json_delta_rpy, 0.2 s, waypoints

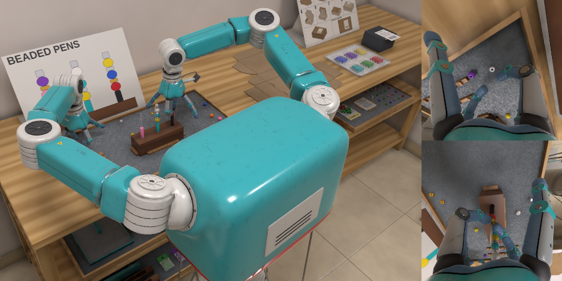R 461 -80 127, 0 0 -100, -57 82 0, 7, tips 0 -10 111, 83 0 118, 0 10 111, -83 0 118. L 586 193 51, 0 -1 -100, 98 20 -1, 23, tips 0 18 111, 93 0 111, 0 -18 111, -93 0 112. Base. Camera -418 564 930, 56 -52 -65, -65 -76 6

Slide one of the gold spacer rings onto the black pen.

{"right": {"position": {"x": -0.1, "y": 0.1, "z": 2.5}, "grip": 0.10, "thumb": {"thumb_x": 0.0, "thumb_y": -2.1, "thumb_z": -0.1}, "index": {"index_x": -0.1, "index_y": 0.0, "index_z": 0.1}, "middle": {"middle_x": 0.0, "middle_y": 3.0, "middle_z": 0.0}, "ring": {"ring_x": -0.6, "ring_y": 0.0, "ring_z": -0.7}}, "left": {"position": {"x": 0.0, "y": -0.1, "z": 0.1}, "grip": 0.18, "thumb": {"thumb_x": 0.0, "thumb_y": 0.8, "thumb_z": -0.4}, "index": {"index_x": 4.0, "index_y": 0.0, "index_z": -3.8}, "middle": {"middle_x": 0.0, "middle_y": -0.3, "middle_z": 0.2}, "ring": {"ring_x": -3.0, "ring_y": 0.0, "ring_z": -2.7}}, "base": {"forward": -0.2, "left": 0.0, "turn_left": 0.0}}
